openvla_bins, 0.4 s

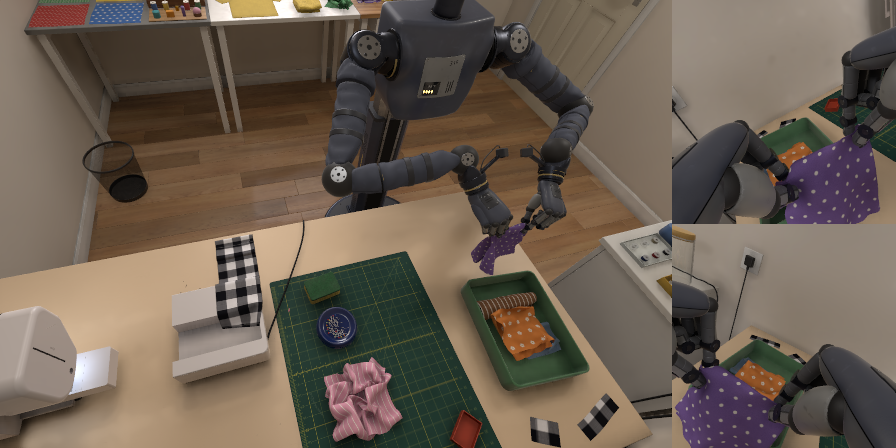R 429 21 884, 31 66 69, 37 58 -72, 0, tips 16 40 126, 16 55 126, 7 45 62, -10 43 56, -22 42 50. L 524 12 916, -37 76 54, -13 -62 78, 0, tips 14 -38 125, 16 -52 126, 6 -45 63, -10 -43 56, -22 -42 51. Base. Camera 1677, 8 -58 -81

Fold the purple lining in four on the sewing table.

128 128 128 128 128 128 0 128 128 128 128 128 128 128 128 128 128 128 128 128 128 128 128 128 128 128 128 128 77 126 169 136 123 85 137 128 129 135 128 130 134 128 130 134 128 128 128
